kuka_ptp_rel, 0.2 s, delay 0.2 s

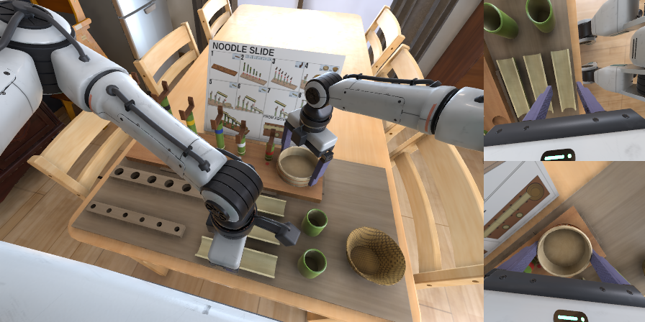R joints 87 5 -113 55 102 -69 94, 562 -51 761, 0 0 -100, -72 -70 0, 122. L joints 94 21 -115 128 78 -69 18, 274 64 784, 0 0 -100, -100 1 0, 62. Torso joints 318. Base. Head 14 52. Camera 143 18 1280, 60 15 -79, 24 -97 0

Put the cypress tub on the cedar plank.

R: PTP_REL {A1 0.02, A2 0.02, A3 0.00, A4 0.05, A5 -0.01, A6 0.01, A7 0.03}
R: GRIP(128.0)
